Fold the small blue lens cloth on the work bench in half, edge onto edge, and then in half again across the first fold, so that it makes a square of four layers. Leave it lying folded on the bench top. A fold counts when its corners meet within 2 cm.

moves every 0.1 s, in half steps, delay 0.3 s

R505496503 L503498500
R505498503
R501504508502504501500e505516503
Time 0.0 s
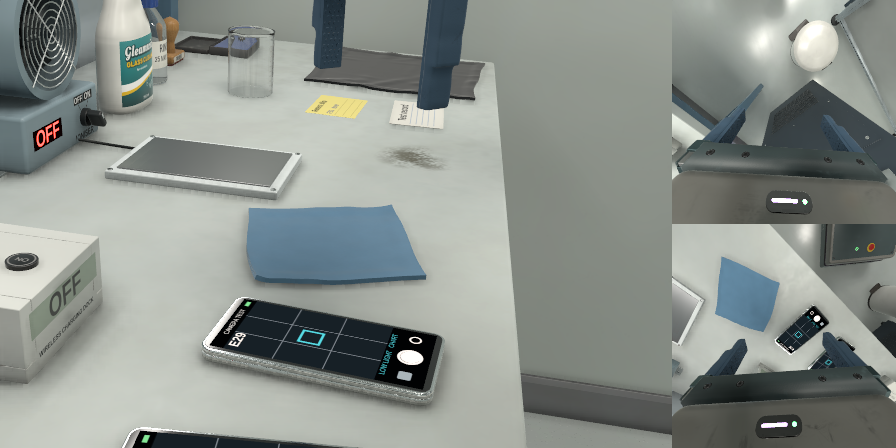C524 R511533386500600500558500418110e565454455 L564557182500600500558500418110e636523233

R497516515500512503500e507540505
R491530523502520504500e517568507
R489544529504528505500e523592506
R490558532507534505500
R493568531507538505500
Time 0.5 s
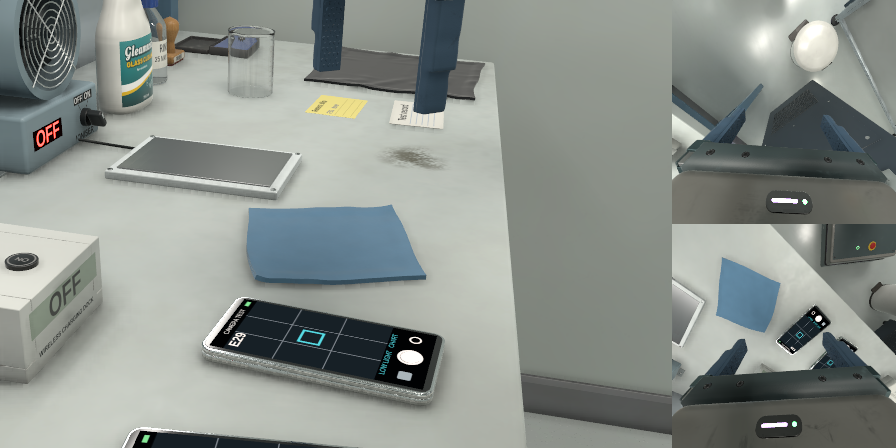C524 R510535387499600501555501416110e566459456 L564557182500600500558500418110e636523233

R497574525506540502500
R502574518506540502500
R506566509506536502500 L503498500
R507554505506528502500
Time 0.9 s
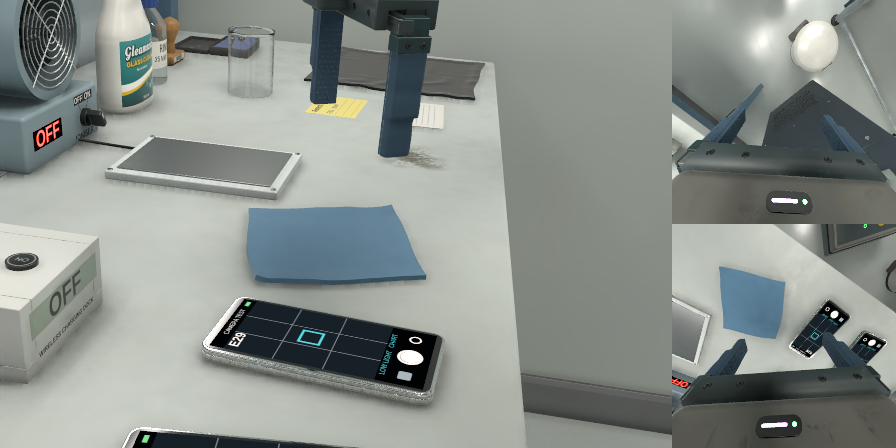C524 R508546392497600504536504407110e571478455 L564557182500600500558500418110e636523233

R507536500504520501500
R507518500
R504506501
hold
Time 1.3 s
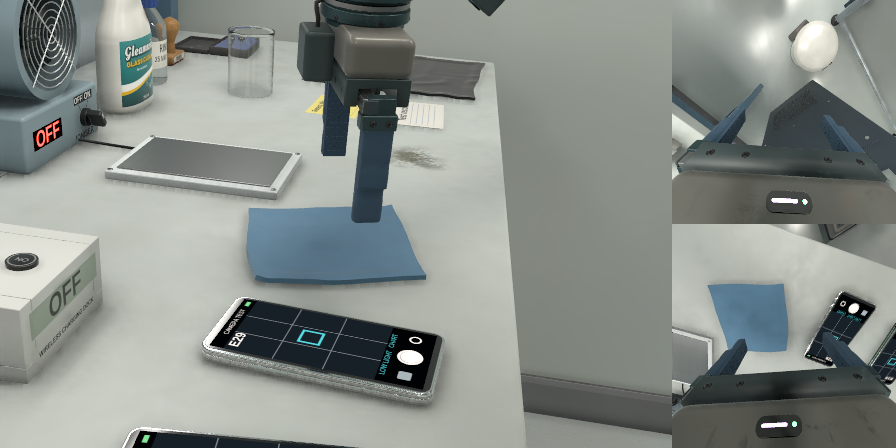C524 R508557394498600508517508402110e575495451 L564557182500600500558500418110e636523233

hold
hold
hold
hold
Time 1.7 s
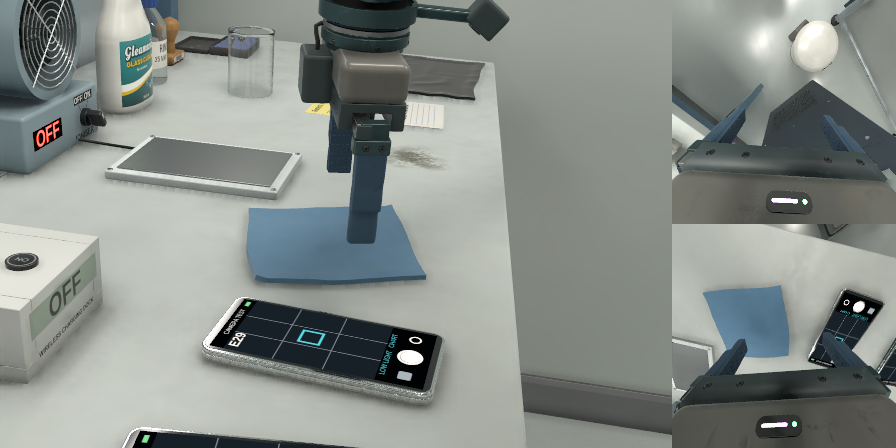C524 R508559394499600508514508401110e576497451 L564557182500600500558500418110e636523233

R506494499
R507492500
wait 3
R502506501500500500460
R502518504500500500460
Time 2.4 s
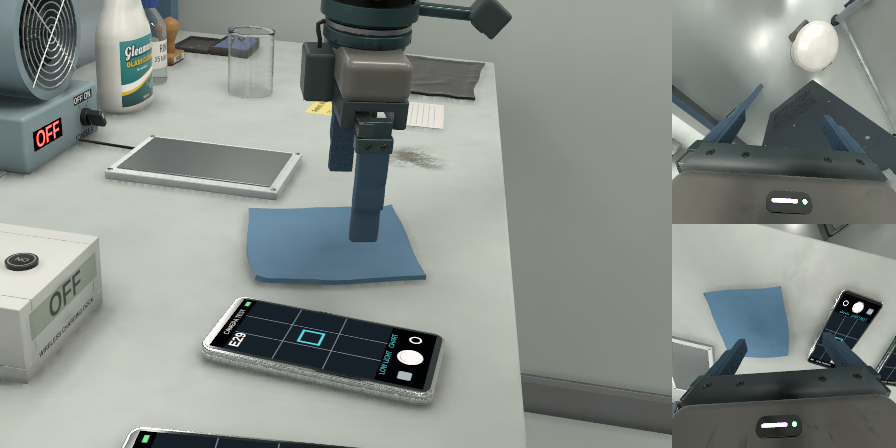C524 R509559394499600508514508401110e575495451 L564557182500600500558500418110e636523233

R501536506501500498460
R501550506500498500460
R501558506502498501460
R501558506502498501460
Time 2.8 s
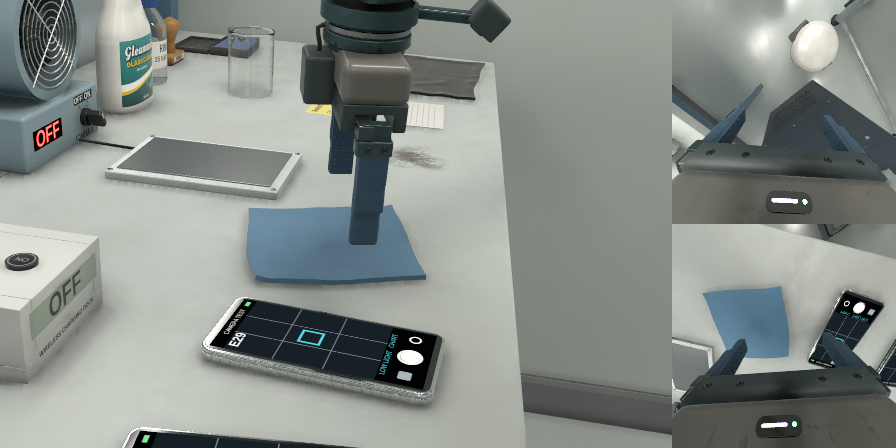C524 R509560394499600508514508401109e576497451 L564557182500600500558500418110e636523233

R503548502500500500461
R503534500
R503520500
R502510501
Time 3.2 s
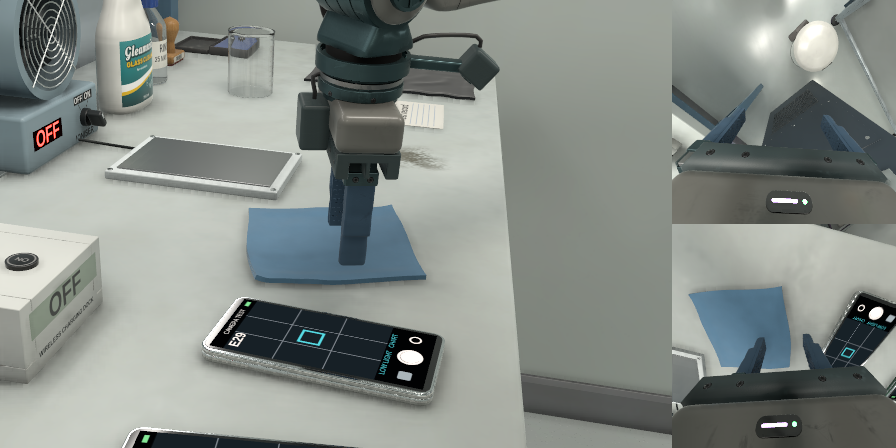C524 R508571395499600509515509402032e580508446 L564557182500600500558500418110e636523233

hold
hold
R503498500
hold
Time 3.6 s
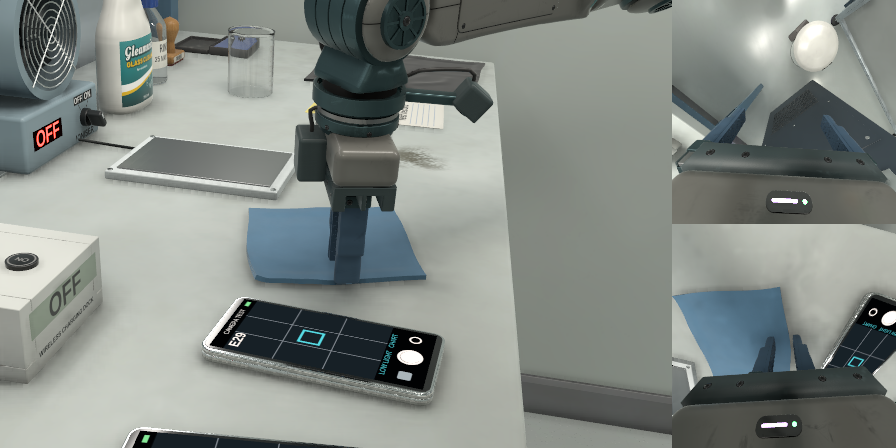C524 R508575395499600509515509401025e581510445 L564557182500600500558500418110e636523233

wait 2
R503498500
R503500500
R503502500
R502502501
R502504501
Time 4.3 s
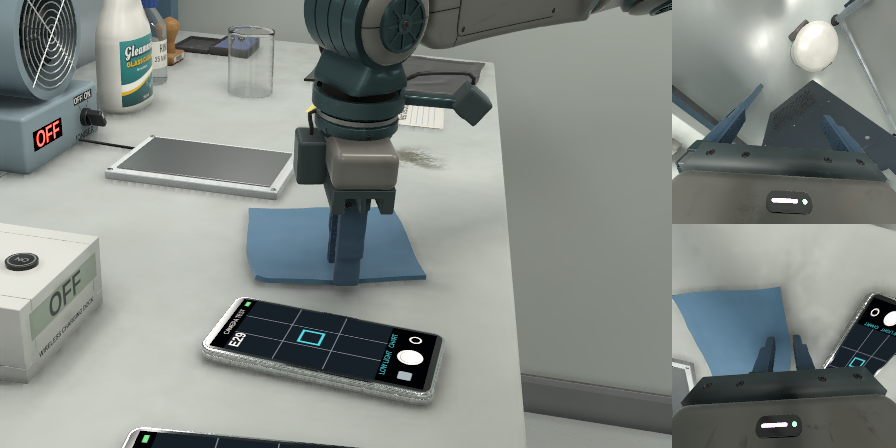C524 R508576395499600509515509401025e581511445 L564557182500600500558500418110e636523233

R503504502
R504504501
R504502501
R503502500
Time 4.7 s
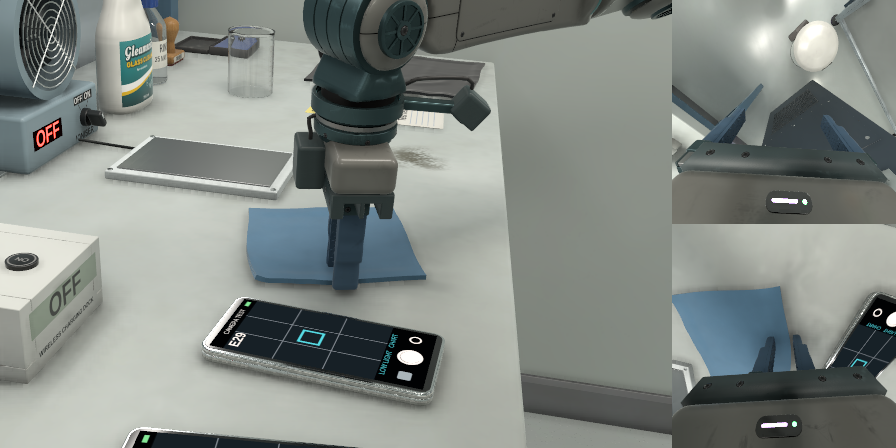C524 R508577395499600509514509401025e581512444 L564557182500600500558500418110e636523233

hold
hold
hold
R502502501
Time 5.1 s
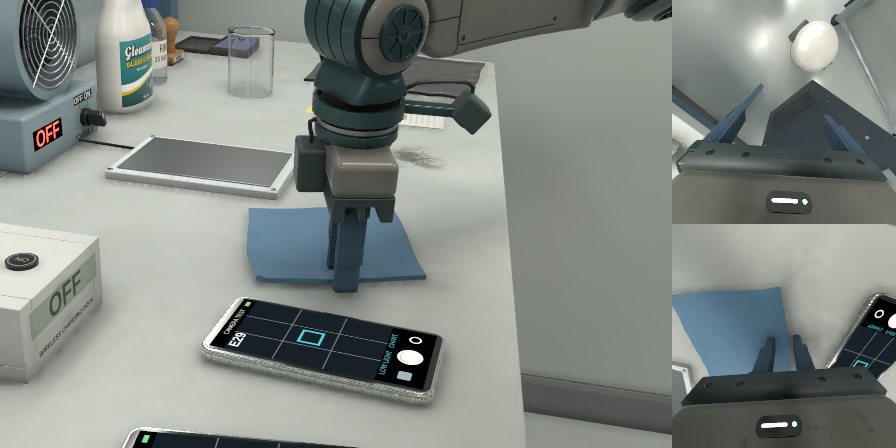C524 R508577395499600509515509401025e582512444 L564557182500600500558500418110e636523233

hold
hold
R502502501500500500475
hold
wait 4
